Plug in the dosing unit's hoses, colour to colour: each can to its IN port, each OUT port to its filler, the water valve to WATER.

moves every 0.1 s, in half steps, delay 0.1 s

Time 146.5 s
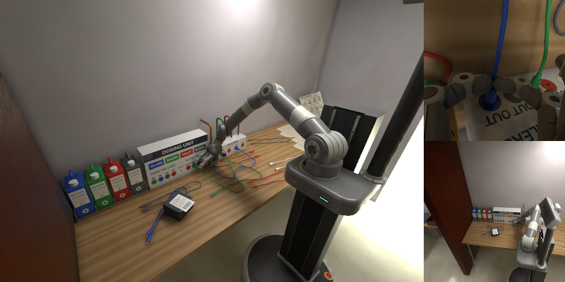C528 R489696528458589485433458439000t500485659i530594676m500509659r470595677e578563501

R485486522
Rt500519488
hold
hold
R491490514
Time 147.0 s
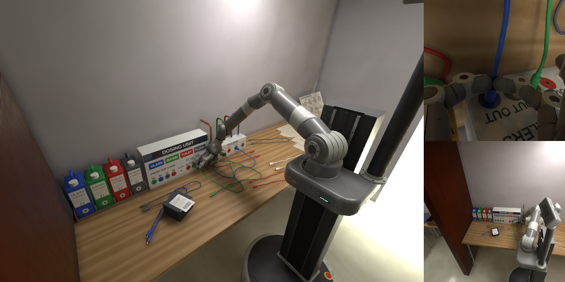C528 R489695528457589485434457438000t500485659i530594676m500509659r470595677e578564502

R495494507
R499498501
R503500494504498502500
hold
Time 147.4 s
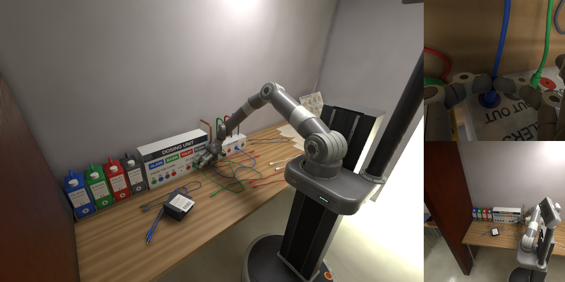C528 R489695528456589486434458438000t500485659i530594676m500509659r470595677e579563502

hold
Rm500474482
Rt500511492i500508496m500484489r500508496
Rt500496497i500517491m500504497r500520488
Rt500485499i500527483m500519501r500521487
